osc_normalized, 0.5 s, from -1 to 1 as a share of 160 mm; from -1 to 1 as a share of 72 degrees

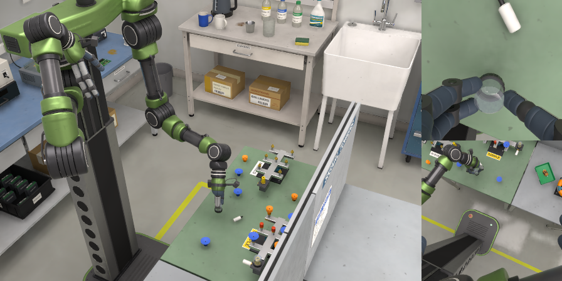R 234 -232 1605, 32 22 -92, 47 -88 -5, 126, tips 0 -75 146, 12 74 147, -12 74 147. L 488 55 923, -1 0 -100, 38 -93 0, 20, tips 0 18 145, 12 -18 147, -12 -19 146. Base. Camera 1125 -1133 2285, -39 70 -61, 88 47 -3

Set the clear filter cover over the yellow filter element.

[0.000, 0.000, 0.000, 0.000, 0.000, 0.000, -1.00, 0.000, 0.000, 0.000, 0.000, 0.000, 0.000, 0.000, 0.000, 0.000, 0.233, 0.395, 0.189, 0.006, 0.007, 0.271, 0.93, 0.000, -0.009, -0.001, 0.000, -0.002, 0.006, 0.000, 0.000, 0.000, 0.000, 0.000, 0.000]
